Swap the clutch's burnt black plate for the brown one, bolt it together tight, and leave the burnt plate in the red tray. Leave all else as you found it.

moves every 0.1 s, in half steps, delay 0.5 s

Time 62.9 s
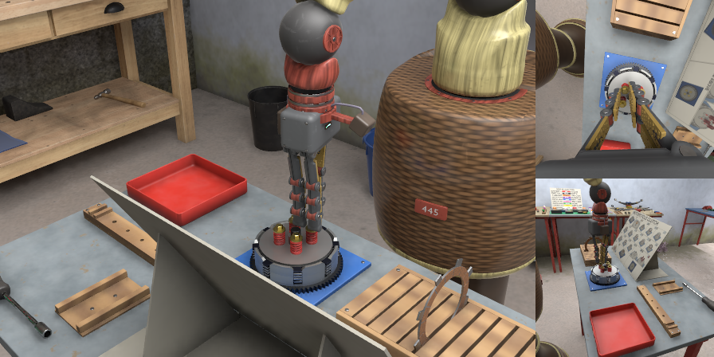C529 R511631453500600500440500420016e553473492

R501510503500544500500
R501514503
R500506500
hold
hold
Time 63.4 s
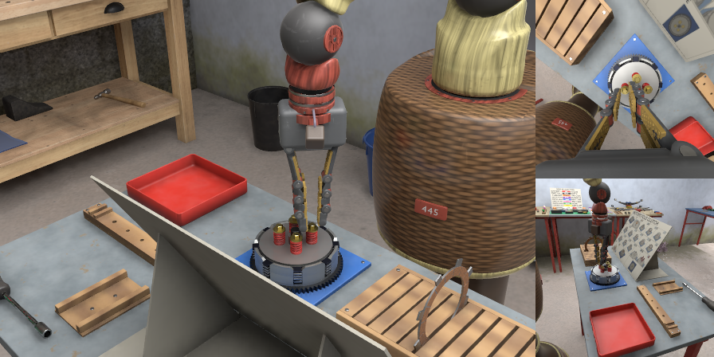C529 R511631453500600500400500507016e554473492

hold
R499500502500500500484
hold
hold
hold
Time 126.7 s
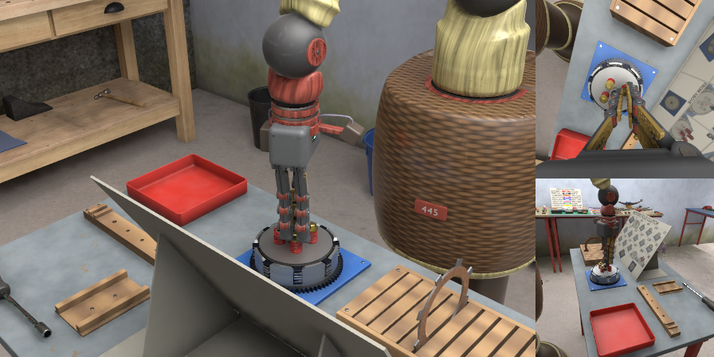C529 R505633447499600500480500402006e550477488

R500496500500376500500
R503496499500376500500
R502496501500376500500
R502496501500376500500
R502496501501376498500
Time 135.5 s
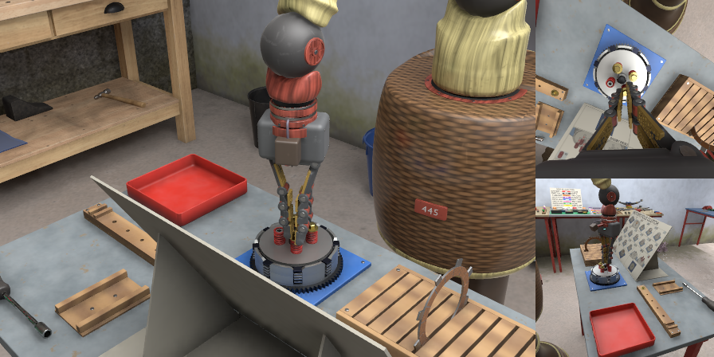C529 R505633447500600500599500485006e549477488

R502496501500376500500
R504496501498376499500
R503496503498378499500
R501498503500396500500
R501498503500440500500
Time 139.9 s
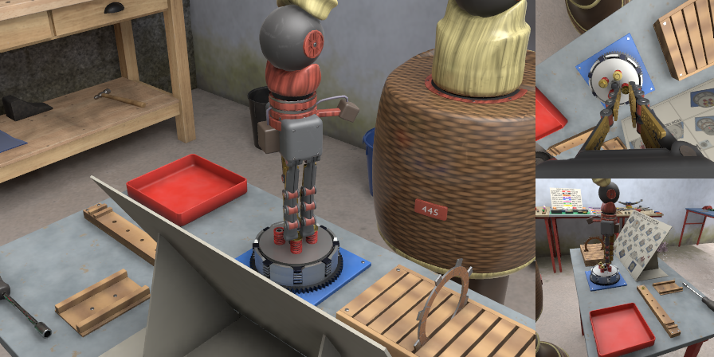C529 R505630447500600500522500402016e550476489

R502504501500620500500
R501512503499618502500
R501512503499582502500
R501504503500536500500
R501500503
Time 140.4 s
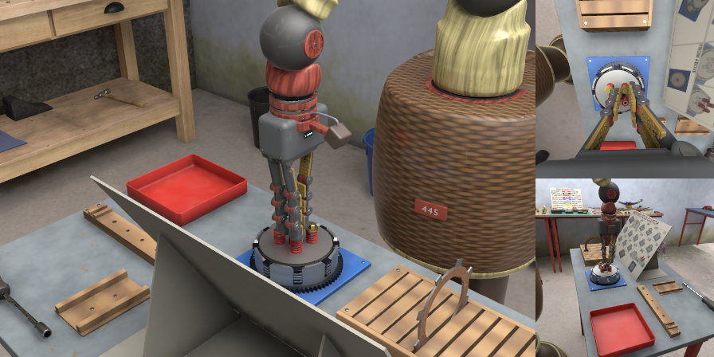C529 R505630447500600500423500436016e550476489

R501500503500500500500
hold
R501500503500498500492
R501500503500498500492
R501500503500500500492
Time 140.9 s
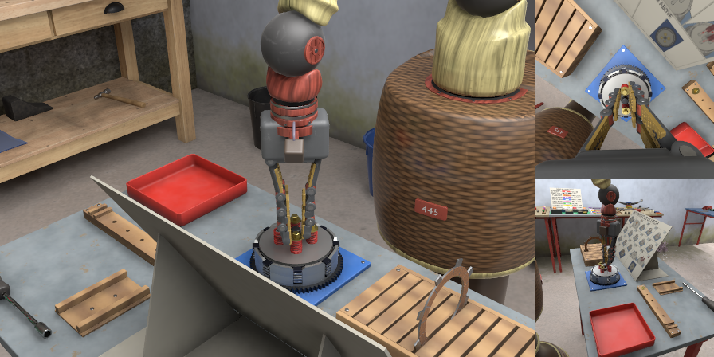C529 R505632447500600500400500500016e549477488

hold
R501500503500498500487
hold
hold
hold
R501500504500496500500
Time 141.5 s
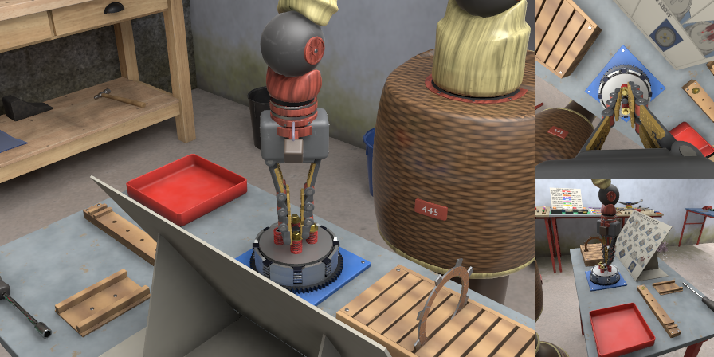C529 R505632447500600500400500500010e549477488

R501500504500462500500
R501498504500416500500
R501498504500388500500
R501498504500380500500
R501498504500380500500
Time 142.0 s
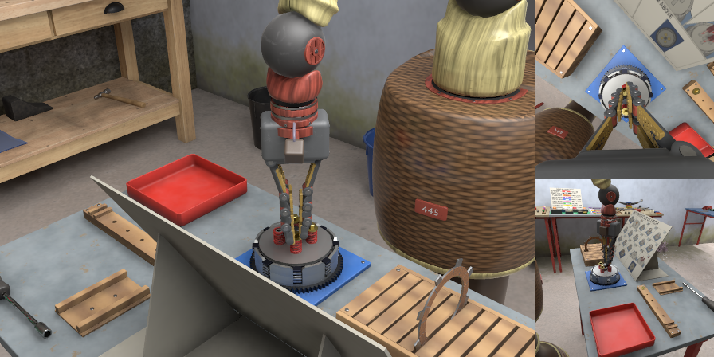C529 R505632447500600500400500500006e549477488

R499498504500380500500
R499498504501380498500
R499498504501380498500
R499498502500382500500
R499498502500382500500
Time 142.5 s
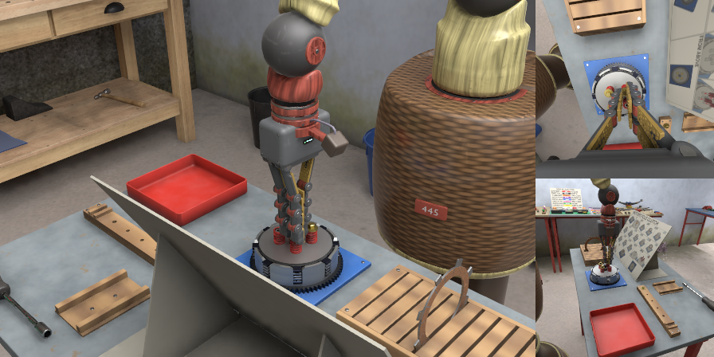C529 R505632447499600500431500427006e549477488

R499498502500380500500
R499498502500380500500
R499498502500380500500
R499498502500380500500
R499498502501380498500
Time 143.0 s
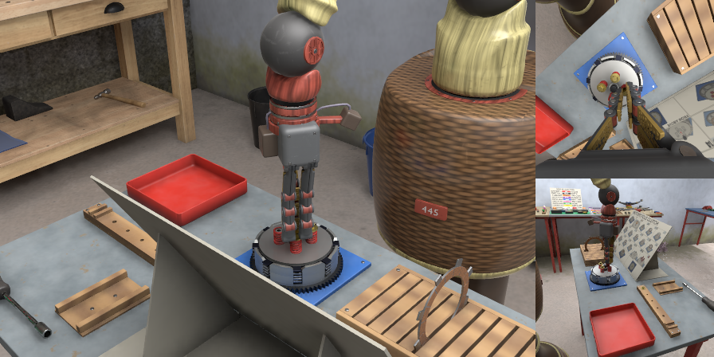C529 R505632447500600500531500405006e549477488

R501498503500382500500
R501498503500382500500
R502498501500380500500
R502498501500380500500
R501498503500380500500
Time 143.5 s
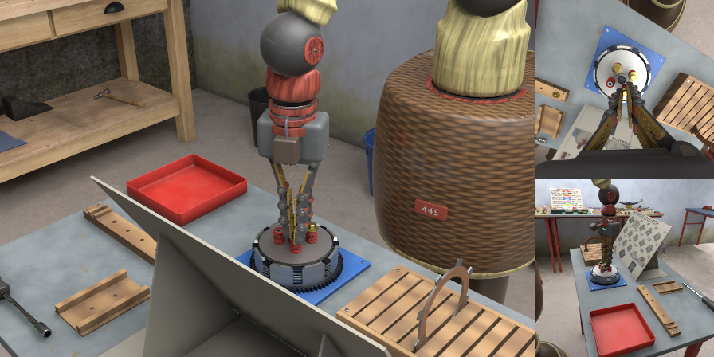C529 R505632447500600500598500482006e549477488

R501498503500380500500
R501498503500384500500
R501496503500420500500
R501492503500464500500
hold
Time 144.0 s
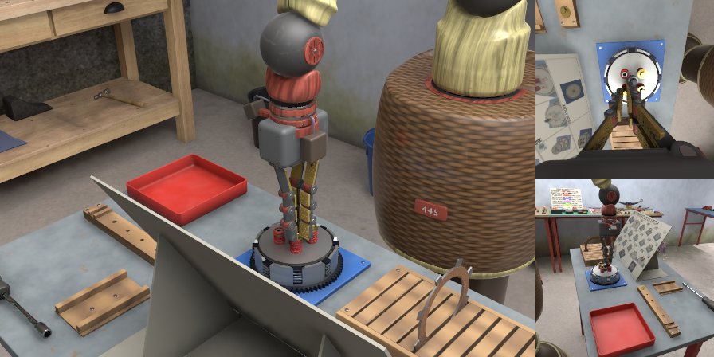C529 R505632447500600500563500577006e549477488

hold
hold
R499482502
R497468503
R485462506
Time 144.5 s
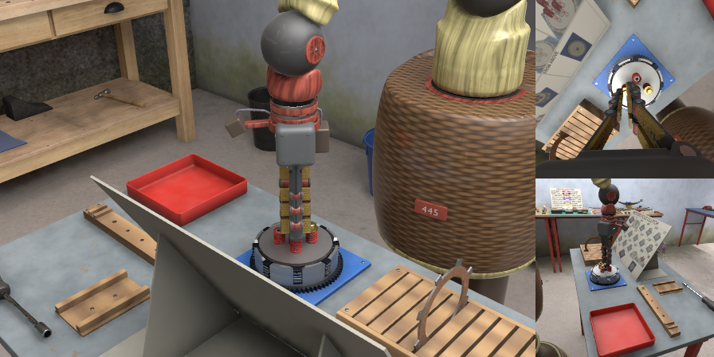C529 R505632447500600500500500600006e550477488

R469468511500508500500
R440484516500544500500
R419504524500584500500
R405514526500604500500
R405514528500608500500
R406512530501608503500
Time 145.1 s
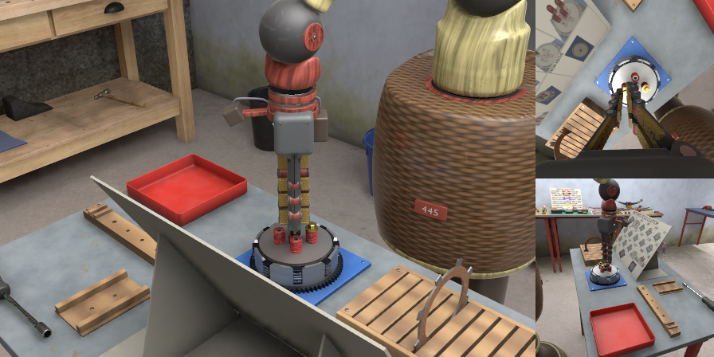C529 R504627447499600500500500600006e551475491

R410512531501608503500
R408512529501608503500
R409512527501610503500
R411512528501610503500
R418512526501608503500
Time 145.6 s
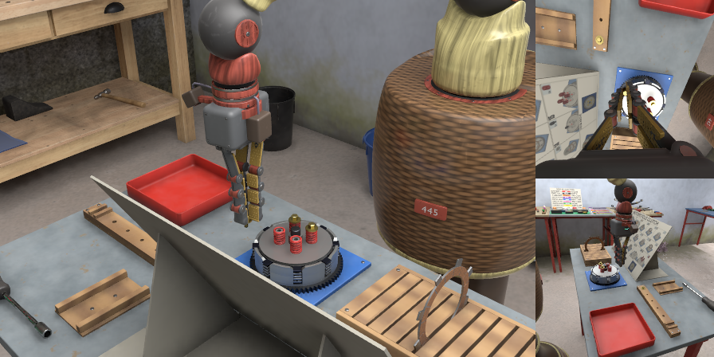C529 R483628452501600500564500577006e540479492

R434516521501608503500
R455524515501602503500
R478532510501566503500
R492534504499526502500
R500534500
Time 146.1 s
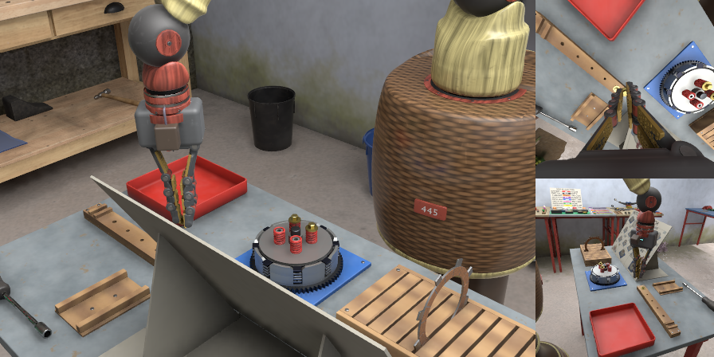C529 R459632460501600500599499490006e525488494

R503528499
R504518499
R504508501
hold
hold
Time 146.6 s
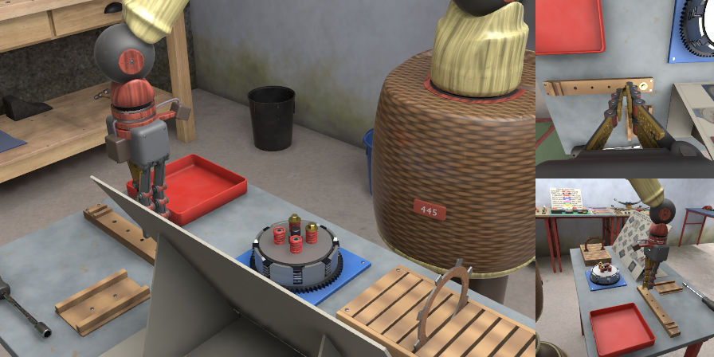C529 R448640463500600500571500429006e516497494

R504498501
R505498504
R503498503
R501498503
R498498499
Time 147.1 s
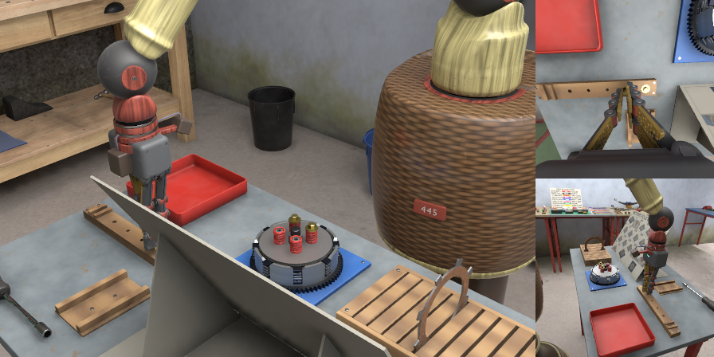C529 R447644463500600500571500429006e515499493

R499498497
R501498496
R504498495
R507498498
R508500501
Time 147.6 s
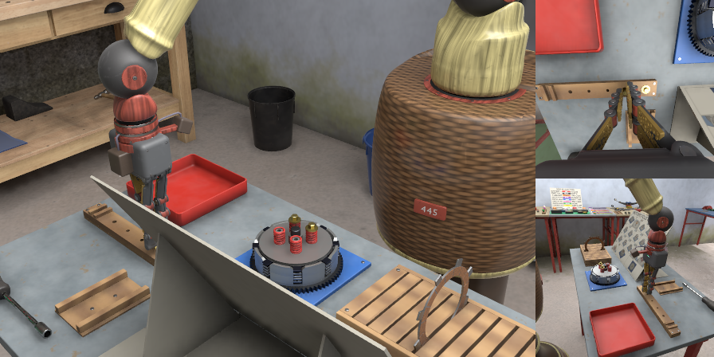C529 R447644463500600500571500429006e515499494

R505504504
R503506503
R503508503
hold
hold
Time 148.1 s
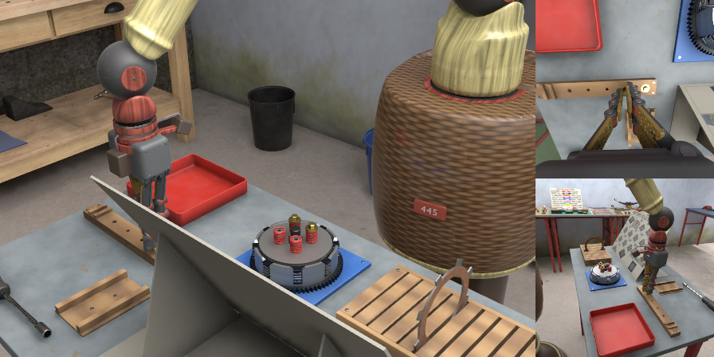C529 R447644463500600500571500429006e515500493

R503504503
R505500504
hold
R506500506
R504500506
R501500504
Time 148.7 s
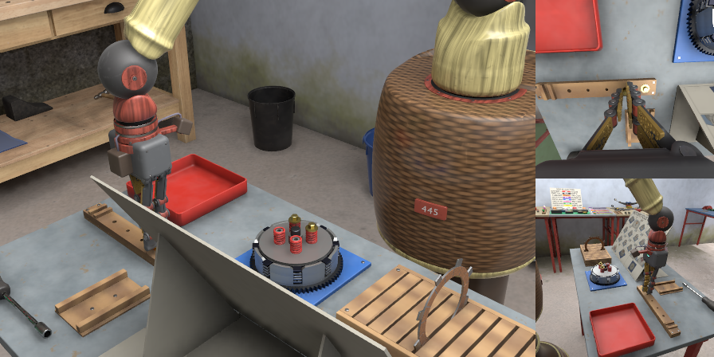C529 R447644463500600499571500429006e514500493

R499500504
R497500501
R498500499
R499500497
R501500498
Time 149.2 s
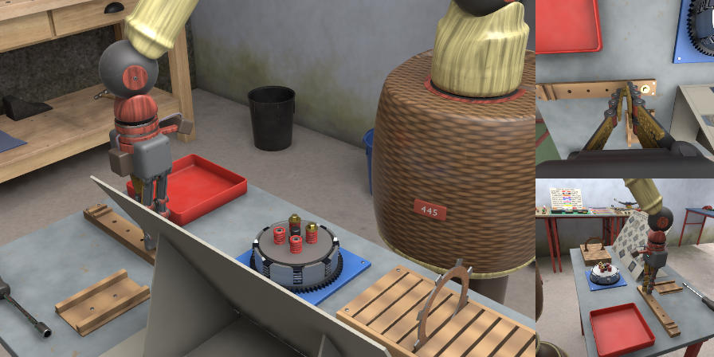C529 R448645463500600499571500429006e515499494

R503500499
R504500499
R506500502
R504500501
R501500503
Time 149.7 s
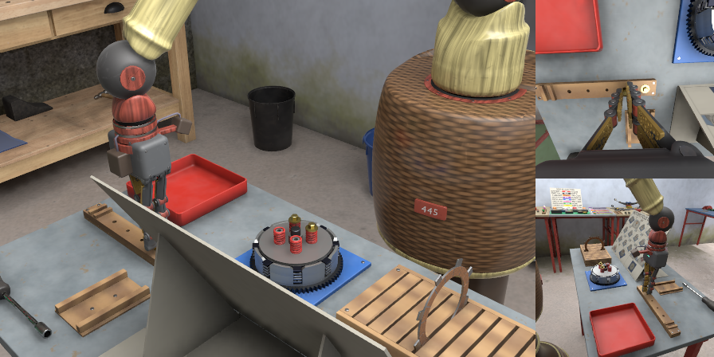C529 R447645463501600500571499429006e514500493

hold
hold
R499500502
R500504500
R500508500
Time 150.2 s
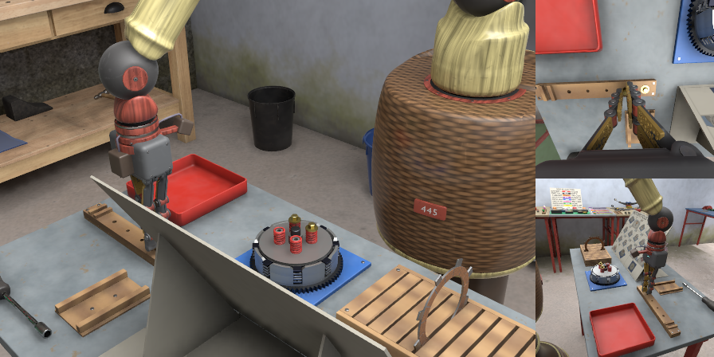C529 R448645463500600500571500429006e515500493

R500508500
hold
hold
hold
R499498502499500502510
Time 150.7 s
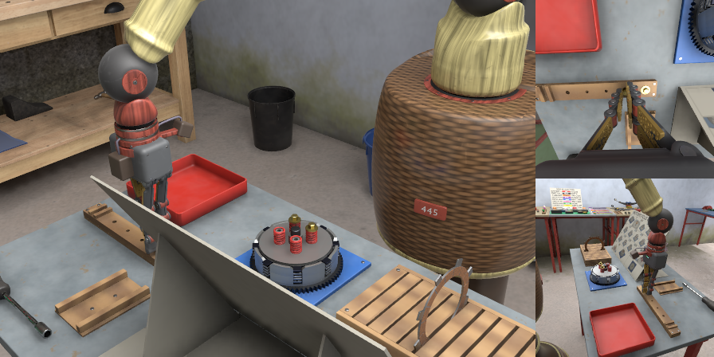C529 R448646463500600500571500429006e514501493

hold
hold
hold
hold
hold
hold
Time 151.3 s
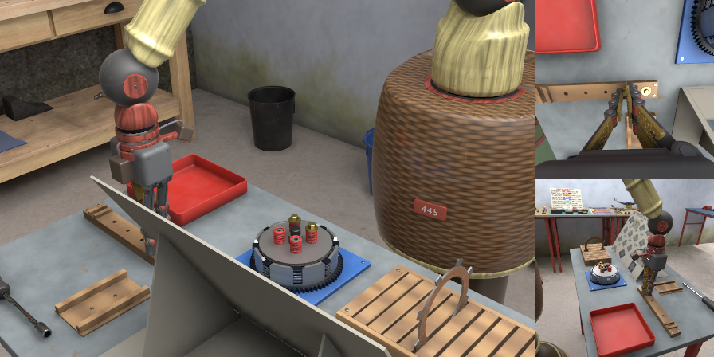C529 R448647463500600500571500429006e513501493

hold
R503490497
R503474499
R506450500500524500500
R512428502500568500500
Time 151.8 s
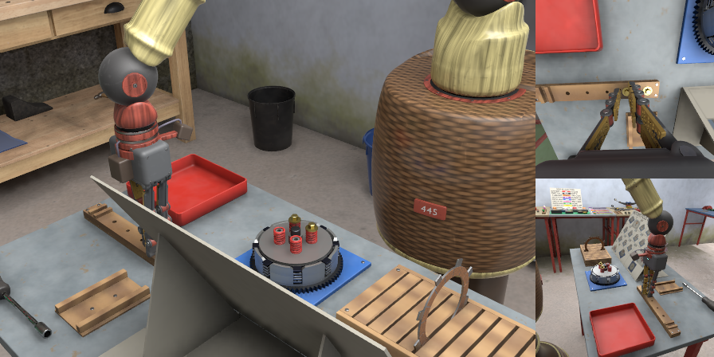C529 R447647463500600500571500429016e513501493

R534428500502602501500
R564446498502614501500
R590470496501616498500
R599480494500616500500
R599484494500614500500
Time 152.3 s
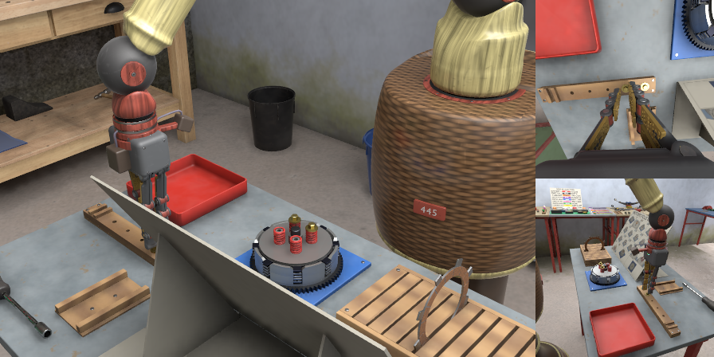C529 R447641463500600500562500421016e515498494

R601484495501614498500
R599484494499616497500
R601486495500616500500
R599484494500616500500
R599484494501614498500
